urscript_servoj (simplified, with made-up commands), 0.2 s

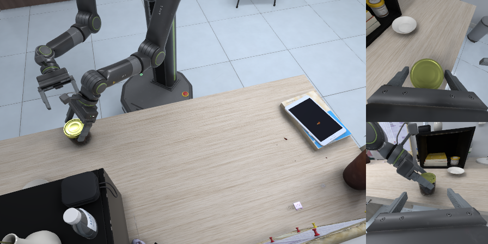R joints 20 -7 81 55 -58 115, 612 16 853, 50 81 -31, 85 -53 0, 104. L joints 30 -3 80 8 -69 -13, 679 120 823, 60 -22 -77, -35 -94 -1, 93. Torso joints 707. Camera 902 692 1611, -48 -25 -84, -49 87 1
right: servoj([0.3510, -0.1242, 1.4125, 0.9642, -1.0203, 1.9995])
right: rq_move(14)
left: servoj([0.5159, -0.0446, 1.3959, 0.1346, -1.2066, -0.2275])
left: rq_move(39)
set_torso([0.707])

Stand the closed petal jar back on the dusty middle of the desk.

right: servoj([0.3503, -0.1250, 1.4123, 0.9653, -1.0198, 1.9982])
left: servoj([0.5011, -0.0441, 1.4023, 0.1459, -1.1684, -0.2254])
